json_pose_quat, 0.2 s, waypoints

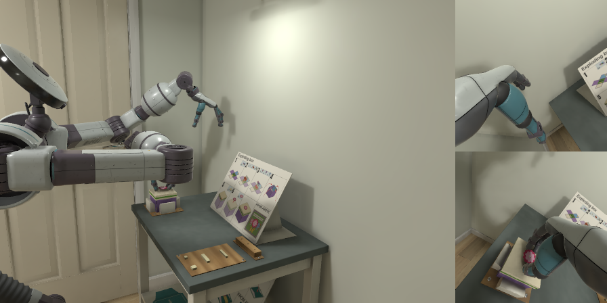R 609 252 912, 4 1 -100, 99 13 4, 38, tips 21 24 154, 34 82 155, 9 82 155. L 874 411 1178, 0 0 -100, -100 0 0, 119, tips 22 14 152, 30 -130 154, 6 -130 154. Base. Camera 350 -1244 1400, 35 91 -21, 93 -36 2
{"right": {"position": [0.609, 0.252, 0.912], "rotation": [0.012, 0.659, 0.751, 0.018], "gripper": 0.038, "thumb": [0.021, 0.024, 0.154], "index": [0.034, 0.082, 0.155], "middle": [0.009, 0.082, 0.155]}, "left": {"position": [0.874, 0.411, 1.178], "rotation": [0.001, -0.707, 0.707, -0.001], "gripper": 0.119, "thumb": [0.022, 0.014, 0.152], "index": [0.030, -0.130, 0.154], "middle": [0.006, -0.130, 0.154]}, "base": [0.000, 0.000, 0.000]}

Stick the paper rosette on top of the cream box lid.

{"right": {"position": [0.608, 0.252, 0.920], "rotation": [0.012, 0.659, 0.752, 0.014], "gripper": 0.045, "thumb": [0.021, 0.020, 0.154], "index": [0.034, 0.088, 0.155], "middle": [0.009, 0.088, 0.155]}, "left": {"position": [0.874, 0.410, 1.178], "rotation": [0.000, -0.707, 0.707, 0.000]}}
